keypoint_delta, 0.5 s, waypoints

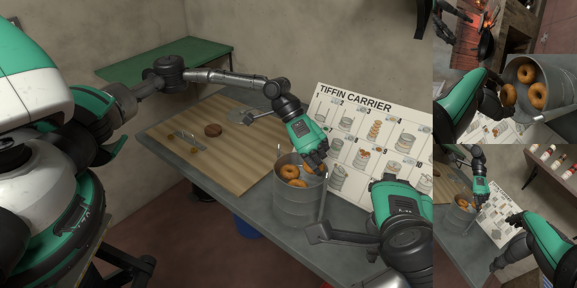R 221 428 320, 14 92 36, 34 -39 86, 96, tips 15 -12 123, 21 106 124, 4 106 125, -13 107 122, -28 104 102. L 200 536 587, 42 91 7, -15 -1 99, 31, tips 15 -15 124, 15 -77 125, 7 -44 64, -10 -43 57, -22 -41 52. Base. Camera 706, -6 60 80, 99 10 0

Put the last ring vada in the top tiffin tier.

R500500500t500500500i500500500r500500500 L500532500502500486497500516t500492499i501507499m500500500r500500500l500500500 B500500500
